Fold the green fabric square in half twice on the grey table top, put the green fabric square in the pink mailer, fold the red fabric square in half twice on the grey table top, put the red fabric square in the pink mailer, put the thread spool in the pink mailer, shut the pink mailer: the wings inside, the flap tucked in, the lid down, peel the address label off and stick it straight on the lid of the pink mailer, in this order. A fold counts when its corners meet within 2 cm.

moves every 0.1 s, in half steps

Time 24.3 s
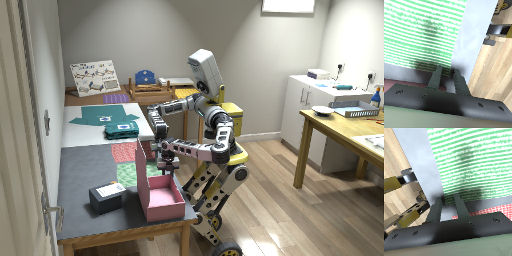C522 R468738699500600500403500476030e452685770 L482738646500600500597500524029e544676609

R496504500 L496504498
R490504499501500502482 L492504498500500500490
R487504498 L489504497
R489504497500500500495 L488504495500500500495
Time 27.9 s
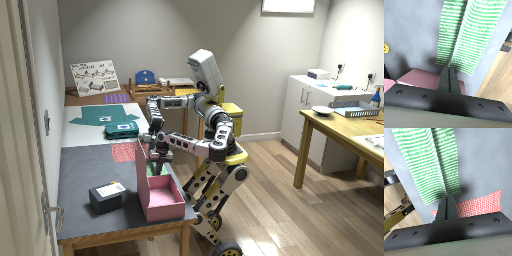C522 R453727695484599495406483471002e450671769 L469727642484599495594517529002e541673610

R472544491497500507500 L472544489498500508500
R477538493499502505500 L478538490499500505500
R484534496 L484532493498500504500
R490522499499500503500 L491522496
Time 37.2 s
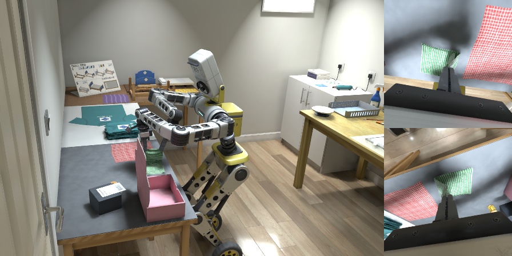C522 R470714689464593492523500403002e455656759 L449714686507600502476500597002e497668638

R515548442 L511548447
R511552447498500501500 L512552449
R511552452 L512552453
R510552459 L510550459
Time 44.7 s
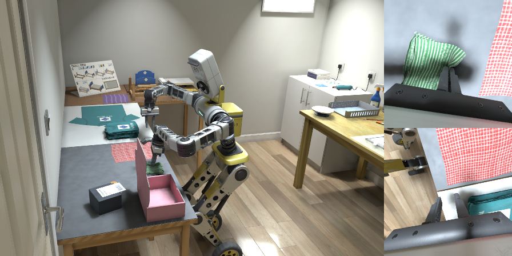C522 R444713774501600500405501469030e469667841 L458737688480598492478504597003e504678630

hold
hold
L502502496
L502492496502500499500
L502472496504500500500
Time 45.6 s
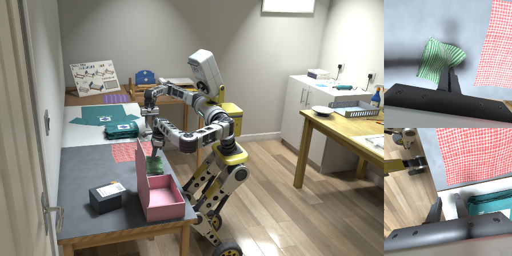C522 R444713774501600500405501469030e469666841 L459722685480598495478501598003e508671626

R500500500 L509412460500498500500
L514414445500494500500
L519416430500492500500
L523420417499492498500
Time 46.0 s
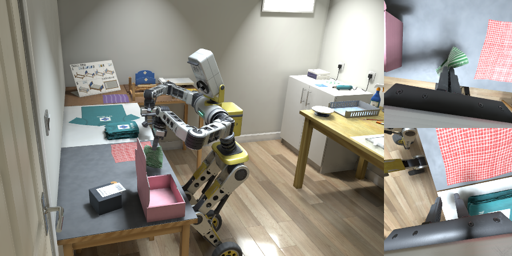C522 R444713774501600500405501469030e469666841 L462703673479598495475500597003e517663620

L525424409499492498500
L526436403500492500500
L526450399500492500500
L526472391
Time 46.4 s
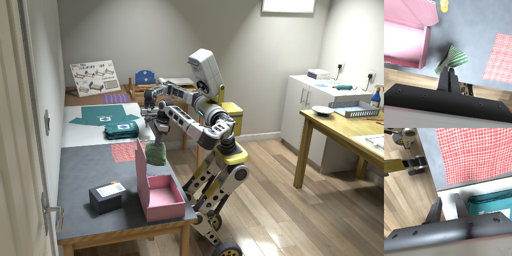C522 R444713774501600500405501469030e469666841 L467690655480598494470500595003e531660613

L528490386
L529502380
L528506379
L529506380
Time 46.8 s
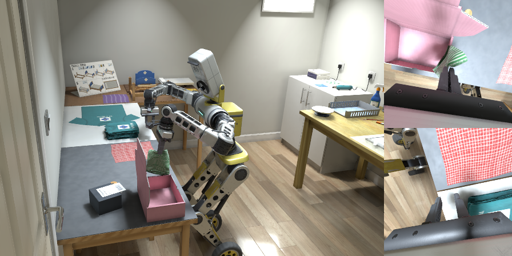C522 R444713774501600500405501469030e469666841 L473688626480598494469500595003e547663609

L529506380
L529508380
L527508381
L526506391
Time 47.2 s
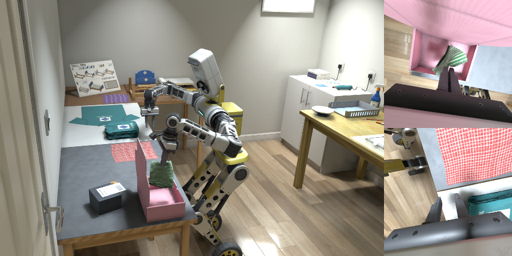C522 R444713774501600500405501469030e469666841 L480690600480598494469500595002e556666609

L522504408
L515504435
L508502463
L504500484
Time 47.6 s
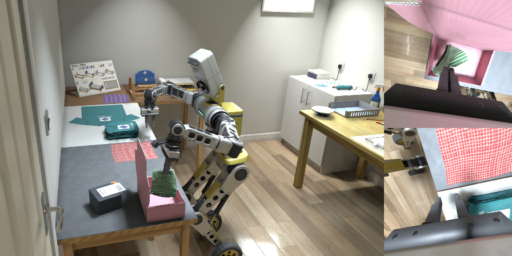C522 R444713774501600500405501469030e469666841 L483691585480598494469500595002e557666609

L500500496
hold
hold
L500512500
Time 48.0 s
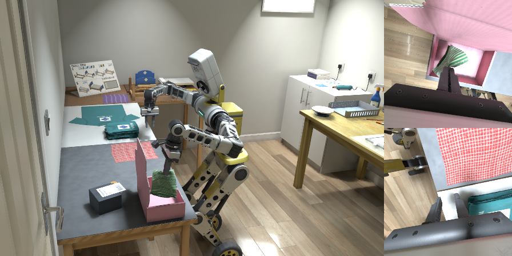C522 R444713774501600500405501469030e469666841 L483691584480598493469500595002e557666609

L498528497
L497552495500502500500
L494570494
L492578495500502500500
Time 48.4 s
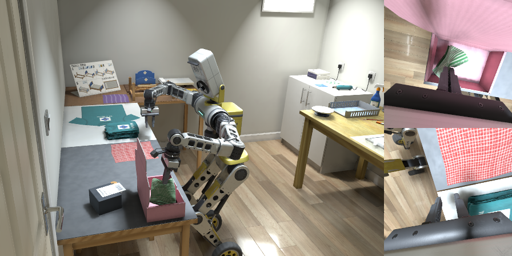C522 R444713774501600500405501469030e469666841 L482703583481598493470500595002e559668608

L493578500500502500500
L490570515
L488558530
L485548541
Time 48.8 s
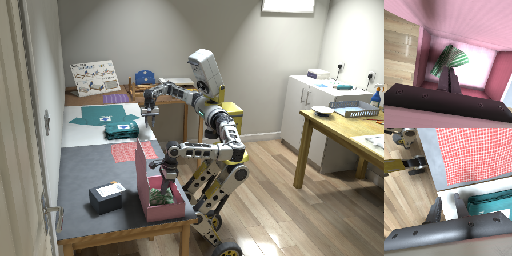C522 R444713774501600500405501469030e469666841 L481717586481598493471501596002e561671609

L485544546
L486544548
L487544545
L489540539e495502499
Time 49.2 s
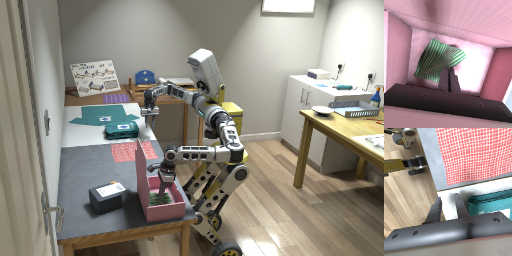C522 R444713774501600500405501469030e469666841 L477728597481598493471501596002e560673609

L490538534e495502499
L492532526e493504500
L493528520e493504500
L495520512
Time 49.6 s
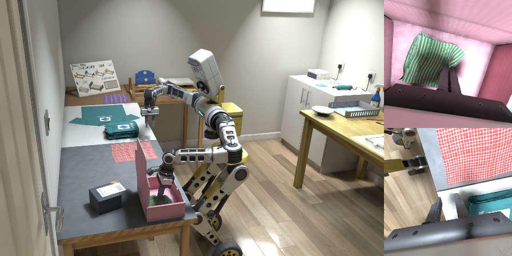C522 R444713774501600500405501469030e469666841 L476734602480598493471501596002e558673608

L498514508
hold
L500502500500502500523
L500498500
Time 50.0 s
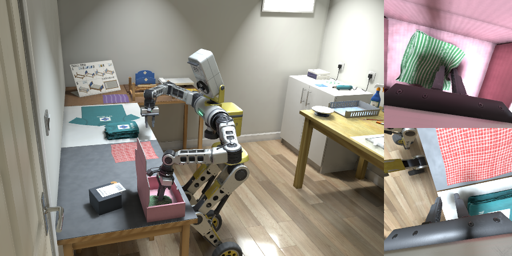C522 R444713774501600500405501469030e469666841 L475735603480598494471501596026e558673608

L500496500
hold
hold
hold
L500494500
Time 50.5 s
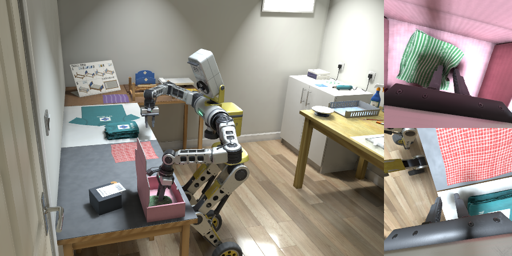C522 R444713774501600500405501469030e469666841 L475735603480598494471501596025e558673608

L500486500
L501470502
L503452505
L505434509
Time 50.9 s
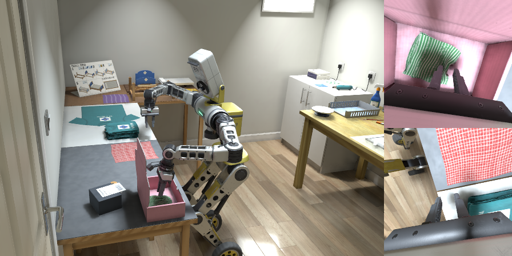C522 R444713774501600500405501469030e469666841 L476727604480598494471501596025e559672608

L508420514
L510422529499506498500
L507432547499514498500
L499456573500526496500
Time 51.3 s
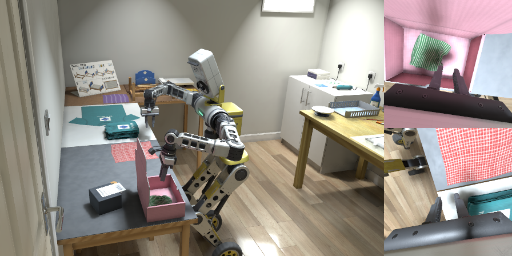C522 R444713774501600500405501469030e469666841 L478711612480598494479501598025e559670608

L491478594499536494500
L485494609498544492500e454492502
L485502616498548492500e444490503
L484506619498550492500
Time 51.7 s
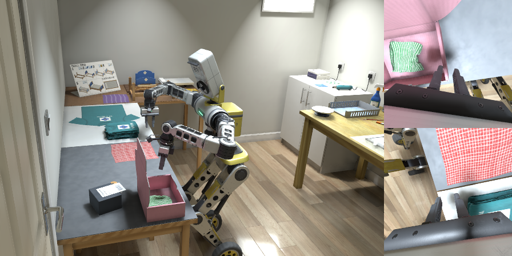C522 R444713774501600500405501469030e469666841 L475710636485599498513504599025e550668609

L483506620499550494500
L482504618497548495500
L484506619496548493503
L484506619498550492500
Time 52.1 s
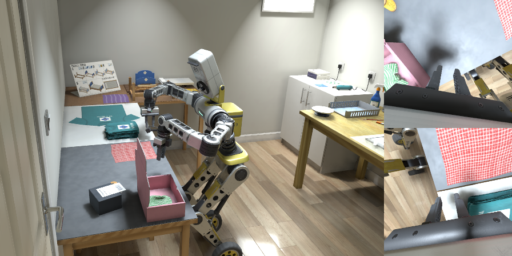C522 R444713774501600500405501469030e469666841 L471711662489599500548505587028e531668613

L483506620499550494500e404488543
L483506617499550494500
L483504617499548494500
L483506617498548492500
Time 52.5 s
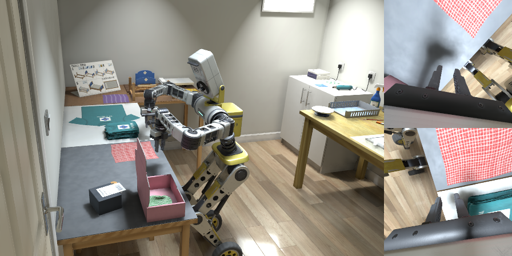C522 R444713774501600500405501469030e469667841 L468712688495600501577503563028e510666624

L483506617498548492500
L486506606499544494500
L488504589498538497500
L490502562499528498500
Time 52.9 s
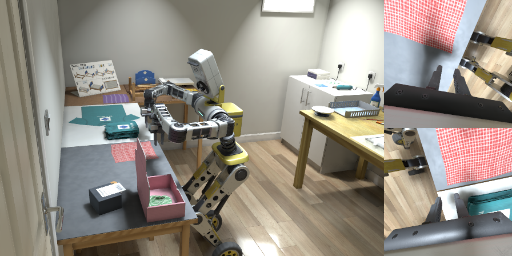C522 R444713774501600500405501469030e469666841 L465713710500600499593500536028e493666642

L495500538500516500500
L498500515502506499500
L498500504
hold
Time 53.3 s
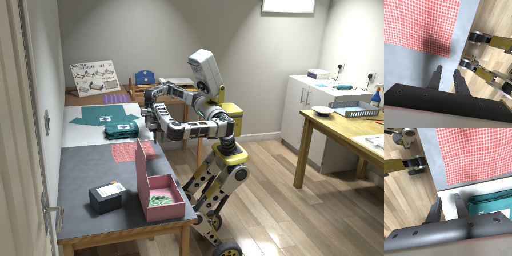C522 R444713774501600500405501469030e469667841 L464713713501600500595499532028e491666647

L500500500
R500502500 L500502500
R501512497 L499512503
R500528493 L498528504498500501500
R499552487499500503500 L495552508
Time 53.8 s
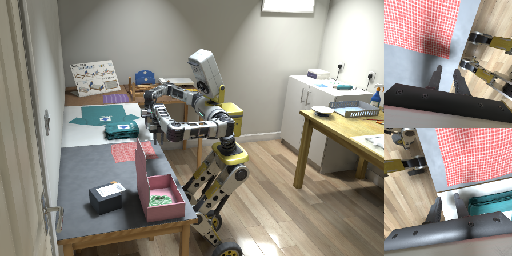C522 R444715773501600500405501469030e468667840 L464715714500600500595500532028e491667647

R500570484 L494572513499500503500
R501574483e490516492 L494576513
R501568486498500501500 L494568510
R499554491 L496554505
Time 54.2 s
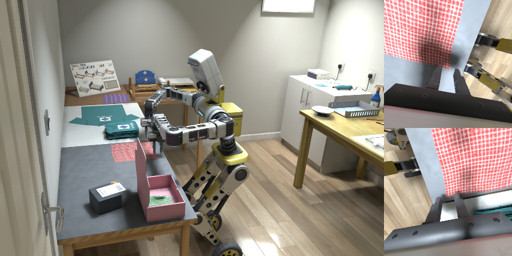C522 R444731769500600500405499469030e466672838 L463732716499600499595501532028e489675650

R501542497 L499542503
R500528500 L500528500
R500516500 L500516500
L500506500
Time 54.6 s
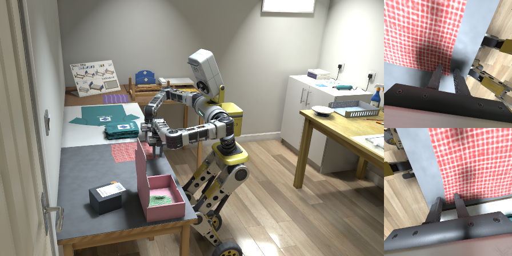C522 R444738769499600499405499469030e466674838 L462738716499600499595502532028e489678650

R500506500500500500490 L500506500500502500492
R495506499 L495506499
R492506498502500499490 L492506498500500500489
R489506497 L488506495
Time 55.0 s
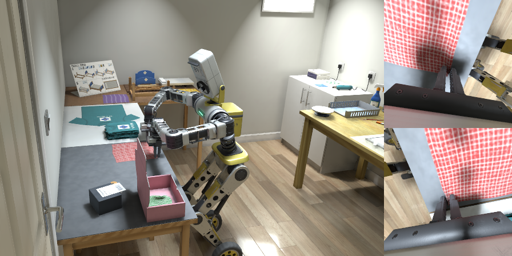C522 R444738769498600499405498469010e465674837 L462738716498600499595502531011e489678650

R490506499499500498495 L490508494499500498495
R487506498499500498495 L489508493499500498495
R487506498 L489508493
hold
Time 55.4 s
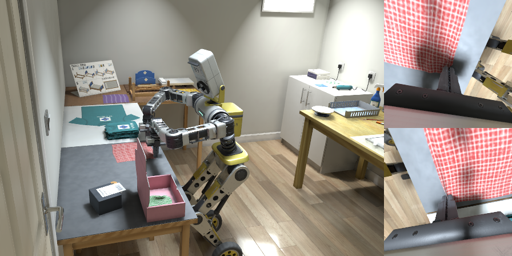C522 R442738768499600499405499469002e465674836 L460738716498600499595502531002e489678650

hold
hold
R502498503 L503500498
R508488505 L509488499499500498500
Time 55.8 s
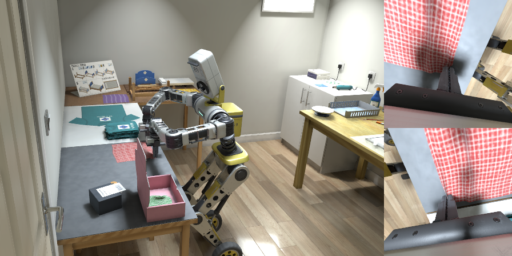C522 R442737768499600499405499469002e465674836 L459737716498600499595502531002e489678650

R516466507502502499500 L516468504501500497500
R521446508 L522448506
R520434509501500497500 L522434506499500498500
R517428509 L517426506
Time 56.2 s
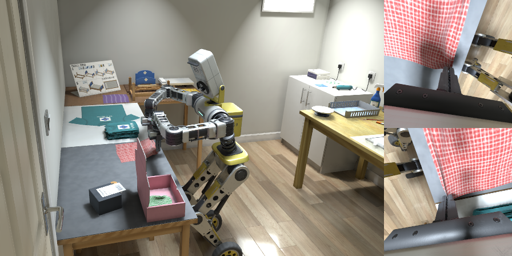C522 R446725769500600499405500469002e466671838 L464725717499600500595501531002e489673650

R515422505 L515422505499500498500
R513420506 L514422503
R512422505e503468501 L513424502
R510430506 L511430503
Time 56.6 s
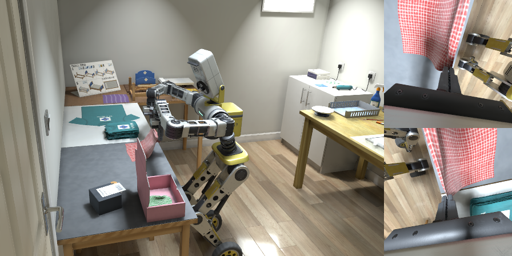C522 R448710770500600499405500469002e468665839 L466710718500600500595500531002e489664650

R507446503 L508446502
R504466502 L505466501
R503484501 L503486501
L502496499
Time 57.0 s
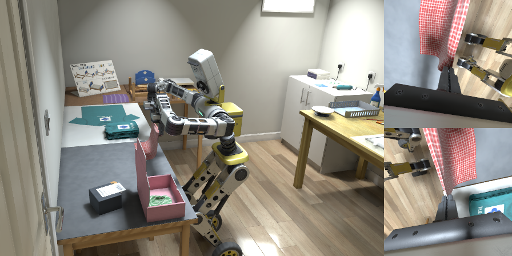C522 R450702771501600499405500469002e468662839 L468702719500600500595500531002e489660651

hold
hold
R495510499501498502500 L496510498500498500500
R488522495500496504500 L492522495499496503500
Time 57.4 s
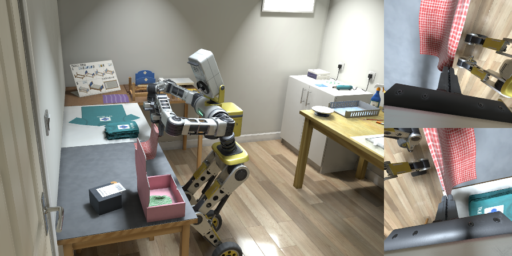C522 R449702770500600499405500469002e467662839 L467702718500600500595500532002e489660651

R478538490500496507500 L486538492497496507500
R469548486496496509500 L479550489496496509500
R458552483496496509500 L467554484496496509500
R452554482497498511500 L458552481494498510500
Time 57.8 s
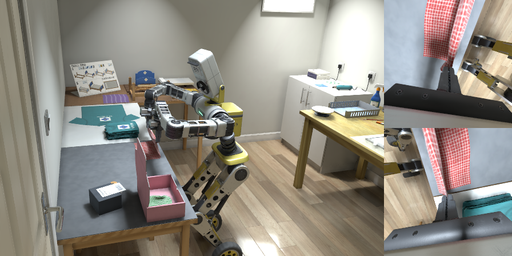C522 R441713767494600497406493466002e466666838 L461713716493600497594507535002e489664650

R449552481497498511500 L453552479495498512500
R450550483495500512500 L451552480497500511500
R456550484495500512500 L457550482496500509500
R462550487496500509500e492512491 L463550485496500509500
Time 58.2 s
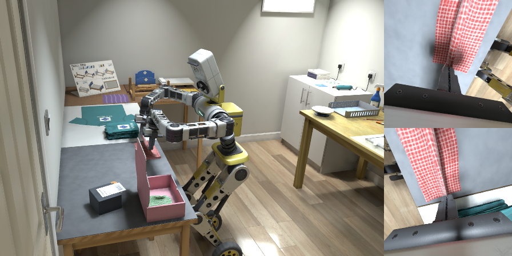C522 R432724763486599494407485466002e463670835 L452724712486599494593515535002e489669649

R468548489498500508500 L469548486496500509500
R472544491498500508500 L472546489497500507500
R477540493497500507500 L478540490497500507500
R481534495 L484536493
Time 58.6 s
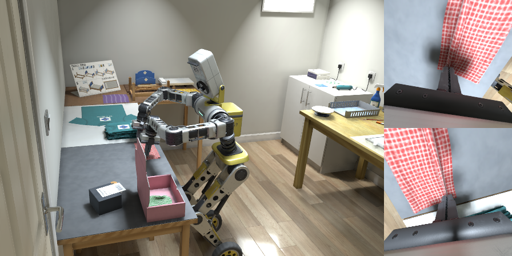C522 R426733761482598493408480466002e462673833 L446733710481598493592520534002e489674650

R487524498 L490524494
R493514500 L493514497
hold
R498502501501502502511 L500502500500500500511
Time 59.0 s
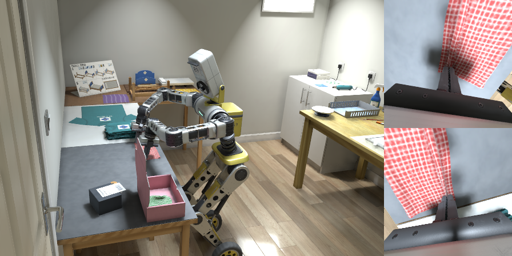C522 R425736761482598492408480466002e461674832 L445736709481598493592521534002e489675650

R498500501
R500498500 L500498500
L500498500
R497500499 L497500499
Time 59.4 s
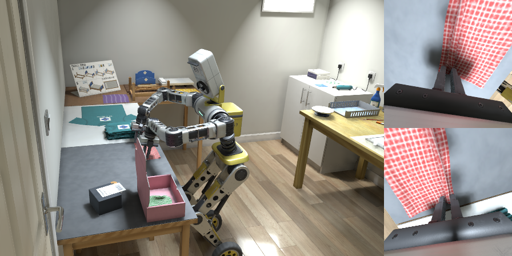C522 R425736761481598493408480467013e461674832 L445736709481598493592521534013e489675650

R488500495501498497500 L488502495501500497500
R482500492501500495505 L482500492501500495505
R479502492505500488500 L477502493505500488500
R479504492506500483503 L480504493508500482503
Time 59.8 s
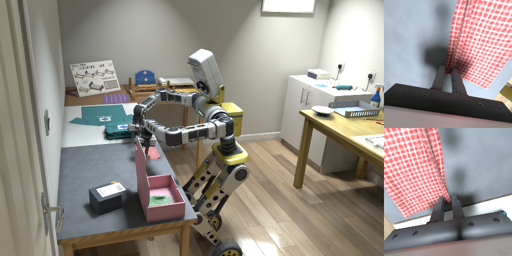C522 R421736760488599495407487466017e459674828 L441736708488599495593513535018e489676651

R484506493505500485500 L485506495507500484500
R493506497504500491500 L495506499504500491500
L500504500
L500502500
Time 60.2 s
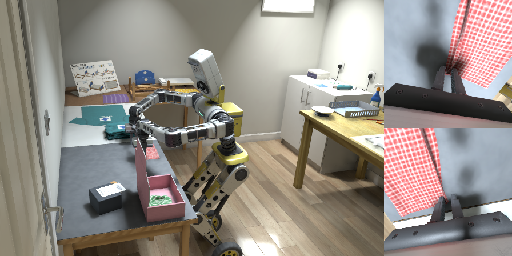C522 R420737759494600498406493466016e456675824 L440737707494600497593507535016e488677653

hold
hold
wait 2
R500480500 L500492500
R500460500 L500482500
